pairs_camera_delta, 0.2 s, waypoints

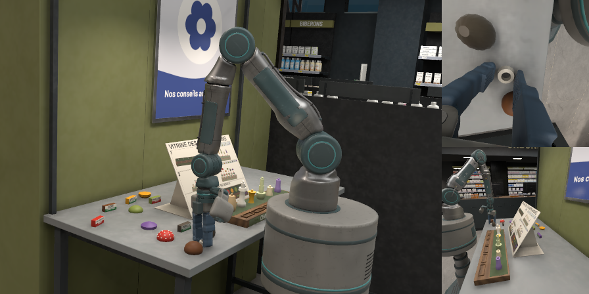R -45 304 1477, 0 100 8, 59 7 -80, 38. Base. Camera 569, 7 -98 -17

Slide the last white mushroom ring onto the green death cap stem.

position x=+2 y=-11 z=-1 rotation rx=-0.5 ry=+0.0 rz=-0.3 grip=-20 | base forward=+0 left=-1 turn_left=+0.0
